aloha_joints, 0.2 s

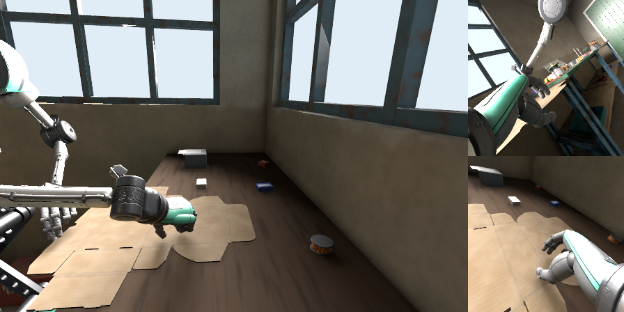R joints 51 13 -31 42 77 -58 -39, 620 -79 28, -15 40 -91, 78 61 14, 40, tips 15 19 124, 24 74 125, 6 74 125, -10 40 66, -22 39 60. L joints 15 40 -73 103 59 22 -32, 324 -69 6, 45 -63 -63, -37 51 -77, 40, tips 15 -19 125, 24 -74 125, 6 -74 125, -10 -40 66, -22 -39 60. Torso joints 307. Base. Camera 726 -611 360, 9 96 -25, 100 -8 2
[0.265, 0.693, -1.278, 1.797, 1.026, 0.392, -0.564, 0.41, 0.015, -0.019, 0.125, 0.024, -0.074, 0.125, 0.006, -0.074, 0.125, -0.010, -0.040, 0.066, -0.022, -0.039, 0.060, 0.885, 0.222, -0.533, 0.733, 1.349, -1.004, -0.686, 0.41, 0.015, 0.019, 0.124, 0.024, 0.074, 0.125, 0.006, 0.074, 0.125, -0.010, 0.040, 0.066, -0.022, 0.039, 0.060, 0.307, 0.000, 0.000, 0.000]

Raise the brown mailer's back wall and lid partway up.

[0.277, 0.650, -1.259, 1.771, 1.034, 0.358, -0.581, 0.41, 0.015, -0.019, 0.125, 0.024, -0.074, 0.125, 0.006, -0.074, 0.125, -0.010, -0.040, 0.066, -0.021, -0.039, 0.060, 0.892, 0.203, -0.526, 0.679, 1.358, -0.991, -0.730, 0.41, 0.015, 0.019, 0.124, 0.024, 0.074, 0.125, 0.006, 0.074, 0.125, -0.010, 0.040, 0.065, -0.021, 0.039, 0.060, 0.307, 0.000, 0.000, 0.000]
